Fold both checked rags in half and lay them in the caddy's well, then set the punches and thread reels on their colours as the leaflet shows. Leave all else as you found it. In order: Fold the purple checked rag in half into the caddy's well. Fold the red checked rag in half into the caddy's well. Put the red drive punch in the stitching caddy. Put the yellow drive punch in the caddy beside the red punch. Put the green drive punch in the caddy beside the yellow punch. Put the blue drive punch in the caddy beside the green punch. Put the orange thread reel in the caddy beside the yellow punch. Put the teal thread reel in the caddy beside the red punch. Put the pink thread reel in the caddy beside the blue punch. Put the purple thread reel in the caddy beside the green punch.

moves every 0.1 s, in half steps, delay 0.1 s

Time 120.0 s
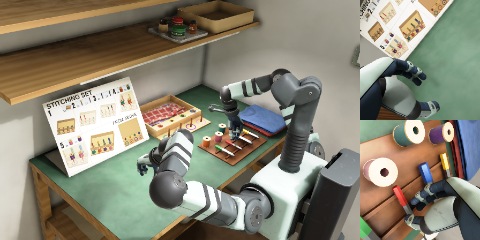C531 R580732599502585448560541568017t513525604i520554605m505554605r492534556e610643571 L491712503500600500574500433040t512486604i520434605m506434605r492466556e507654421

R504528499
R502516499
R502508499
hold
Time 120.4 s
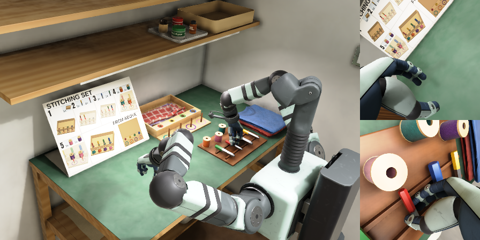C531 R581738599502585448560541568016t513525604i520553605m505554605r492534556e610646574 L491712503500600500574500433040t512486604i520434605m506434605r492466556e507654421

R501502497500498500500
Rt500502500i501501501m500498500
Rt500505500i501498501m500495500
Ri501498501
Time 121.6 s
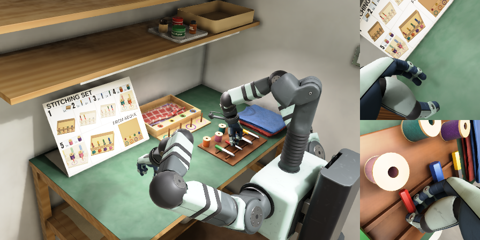C531 R581739599502585448560541569007t512528604i520548605m505548605r492534554e610646574 L491712503500600500574500433040t512486604i520434605m506434605r492466556e507654421

Rt501510497i499496498m500496498r500500498
Rt501512497i499495499r500500498
Rt501510497i499496499r500500498
Rt502511497i499495499m499496498r500500498
R502498499501500502500t502513496i499494498m499495498r500500498
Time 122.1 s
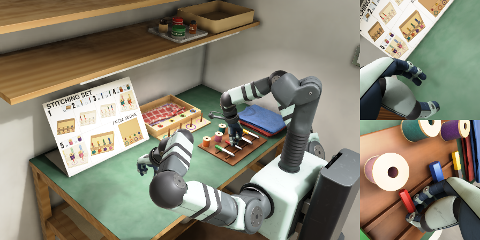C531 R581739599502585448560541569007t512528605i520548605m506548605r492534551e610646574 L491712503500600500574500433040t512486604i520434605m506434605r492466556e507654421

R502484499504500505500t502515495m499494497r500501498
R502466499507500508500t502512496m500495498r500501498
R496446499512500515500t501510497i499495498m500496498
R483438500518500521500r500501499
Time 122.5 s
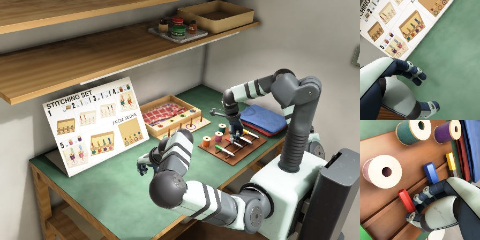C531 R581734599498587451558541571007t513529605i520548605m505549605r492535548e613643573 L490712503500600500574500433040t512486604i520434605m506434605r492466556e507654421

R462446505521500524500t502512496i499494498m499495498
R443462512522498526500t502513495m499494497r500501499
R433470515523498528500t502514495i498493497
R433474515523500528500
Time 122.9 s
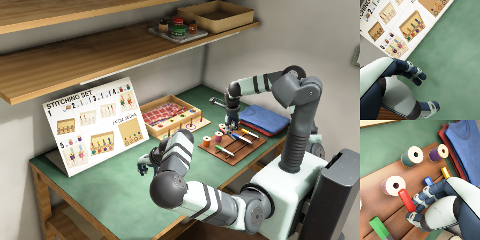C531 R570724601481592465549539578007t513529604i520548606m505549605r492536547e620638570 L491712503500600500574500433040t512486604i520434605m506434605r492466556e507654421

R433474514523500528500
R433474514523500528500
R433478514523500528500
R431480514523498530500
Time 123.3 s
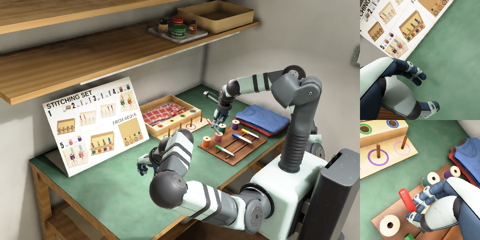C531 R554718605462591481542535584006t513529604i519548605m505549605r492536547e620638569 L491712503500600500574500433040t512486604i520434605m506434605r492466556e507654421

R431482516523498528500
R431482516523500528500
R433484515523500528500
R433486514525500529500
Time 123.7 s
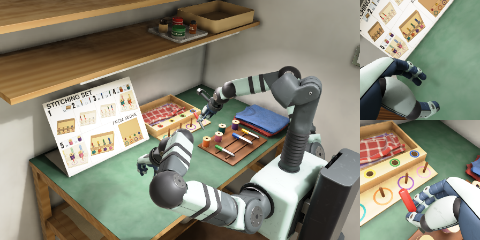C531 R538715609444583495534528590006t513529604i519548605m505549605r492536547e616639569 L491712503500600500574500433040t512486604i520434605m506434605r492466556e507654421

R431488514525500529500
R431490516523500528500
R431492516523500528500
R431494516523500528500
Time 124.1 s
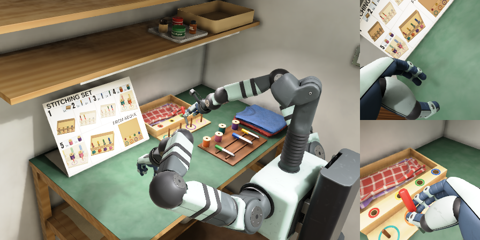C531 R522712613428568509529518594006t513529604i519548605m505549605r492536547e608642569 L490712503500600500574500433040t512486604i520434605m506434605r492466556e507654421

R433494515523498528500
R434494517523498528500
R436500517523500528500
R440508515522500526500
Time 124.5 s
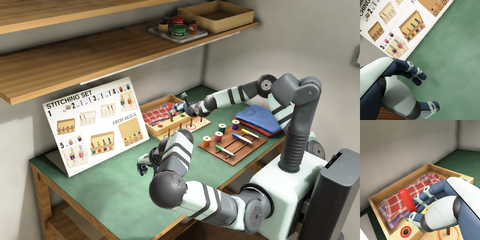C531 R506711617415550518525508596006t513529604i519548605m505549605r492536547e597649569 L490712503500600500574500433040t512486604i520434605m506434605r492466556e507654421

R451514511516500520500
R467514508511500513500
R487508505t501511497i499493498m500495498
Rt501509497i500494498m500496498
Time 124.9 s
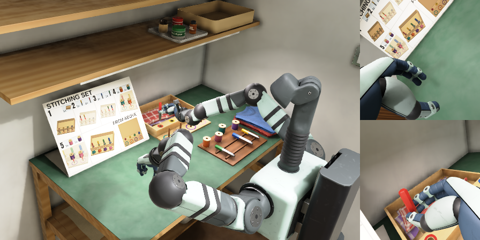C531 R495713619410536523524500597006t513529604i519548605m505549605r492536547e587658568 L490712503500600500574500433040t512486604i520434605m506434605r492466556e507654421

R504498501501500502500
hold
Ri499495498
hold
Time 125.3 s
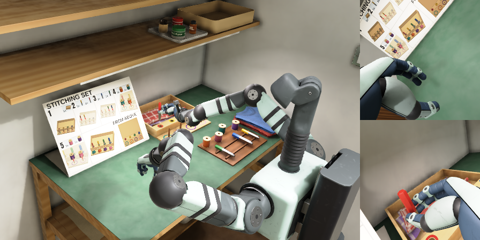C531 R495713619409535523524500597007t512528604i520547605m505549605r492536547e587659568 L490712503500600500574500433040t512486604i520434605m506434605r492466556e507654421

hold
hold
R504496501
hold
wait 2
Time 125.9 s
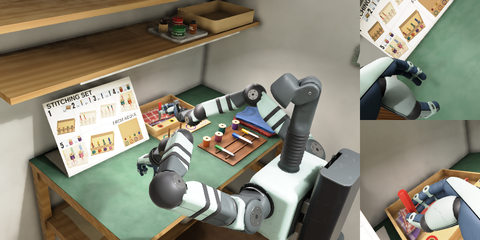C531 R495713619409535523524500597007t512528604i520547605m505549605r492536547e587659568 L490712503500600500574500433040t512486604i520434605m506434605r492466556e507654421

R504508501
R504518501499500503500
R507528502497500503500
R507536502497500503500
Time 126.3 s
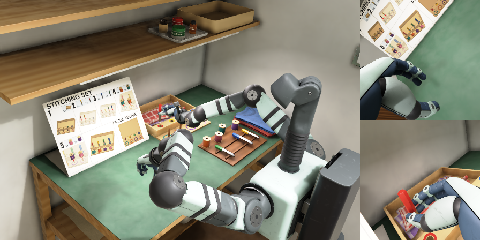C531 R496716620409535523524501597007t512528604i520547605m505549605r492536547e587660569 L490712503500600500574500433040t512486604i520434605m506434605r492466556e507654421

R506540500497500503500t502512496
R504538501t502513496i498494498m500495498
R504538501t502514496i498493498
R502542499t499514496m500494498
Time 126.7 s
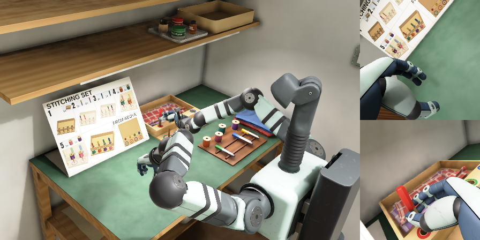C531 R497723620408533522525503597007t515529604i520548605m505549605r492536547e586664571 L491711503500600500574500433040t512486604i520434605m506434605r492466556e507654421

R502538499t498513496
R502528499i498491497
R503518501
hold
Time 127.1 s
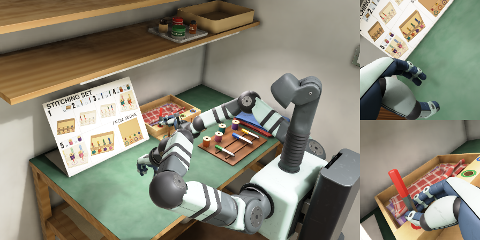C531 R496729620408533522525503597006t515529605i520548606m506548605r492536547e584668571 L490712503500600500574500433040t512486604i520434605m506434605r492466556e507654421

hold
hold
R502504499t497513495
R502498499
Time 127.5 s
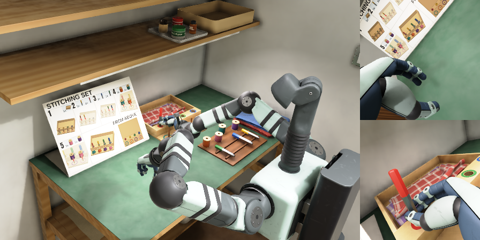C531 R496729620408533522525503597006t515529605i520548606m506548605r492536547e584668572 L491712503500600500574500433040t512486604i520434605m506434605r492466556e507654421

R504492499
R505486496501500497500
R504488494505500496500
R506494492505500496500i499494497
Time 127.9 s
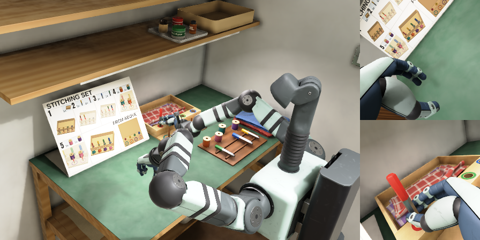C531 R497727619409535522525502597007t512529604i519547605m506549605r492536547e584667571 L490712503500600500574500433040t512486604i520434605m506434605r492466556e507654421

R504504494503500497500
R504510499
R503512501
R503508501
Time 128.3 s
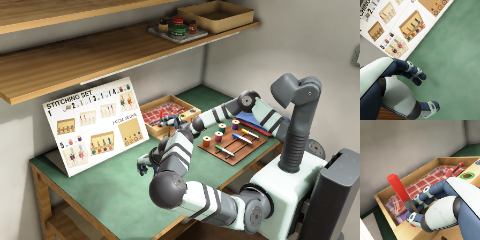C531 R497729619410536523524499597007t512529604i519547605m506549605r492536547e584667570 L490712503500600500574500433040t512486604i520434605m506434605r492466556e507654421

R504502499
hold
hold
hold
Rt501510497i500496499m499495498
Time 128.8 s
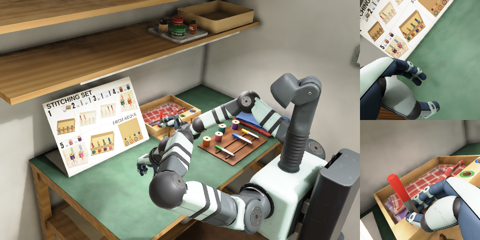C531 R497730618410536523524499597007t512529604i519547605m506549605r492536547e583668571 L490712503500600500574500433040t512486604i520434605m506434605r492466556e507654421

Rt500504499i500499499m500498499
Rt500499500i499500500m501500500
Ri499500500m500501500
Rt500499500i500501500m500501500
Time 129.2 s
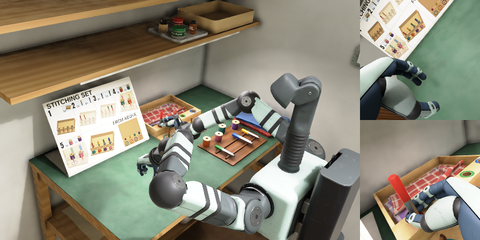C531 R497730619410536523524499597009t512527605i519548605m506550606r492536547e583668571 L490712503500600500574500433040t512486604i520434605m506434605r492466556e507654421

Ri500501500m500501500
Rt500498500i500503500m500502500
Rt500499500m500502500
R502500499r500499503
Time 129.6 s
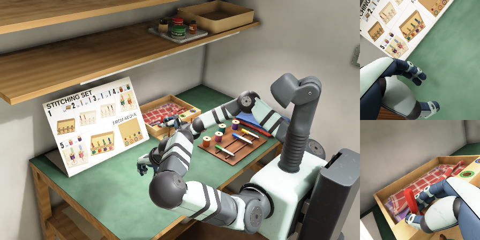C531 R497730619410536523524499597012t512526605i519550605m506551606r492536547e583668571 L490712503500600500574500433040t512486604i520434605m506434605r492466556e507654421

Rt501500500i501502500r500499504
Rr500500505
Rr500500504
Rr500500504
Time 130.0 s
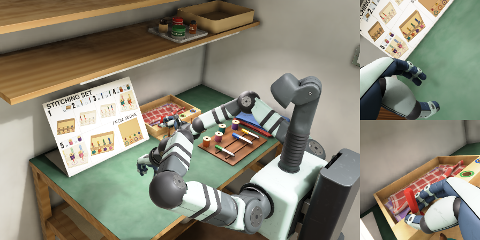C531 R497730618410536523524499597014t512526605i520552605m506553606r492535551e583668571 L490712503500600500574500433040t512486604i520434605m506434605r492466556e507654421

hold
Rr500500504
R501500504500500500500t500499500i500501501m500501500r500499504
R501502504i500502501
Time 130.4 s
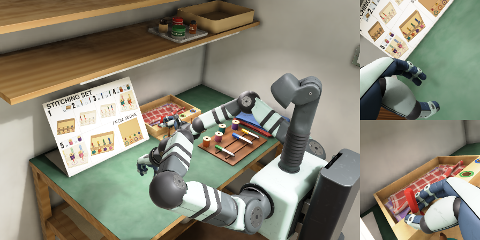C531 R497730618410536523525499597014t512526605i520552605m506553606r492534554e583668570 L491712503500600500574500433040t512486604i520434605m506434605r492466556e507654421

Ri500501500
Rr499501502
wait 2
R503498503
R513490500
R526480497
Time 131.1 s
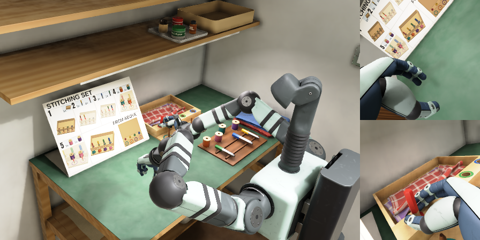C531 R497729618410536523525499597016t512525605i520554605m506554606r491533557e583668570 L490712503500600500574500433040t512486604i520434605m506434605r492466556e507654421

R546468492497500497500r501501499
R561460491495500491500t500499500i500501500m500501500r501500498
R569468496488500485500
R575478503481502477500i500501500
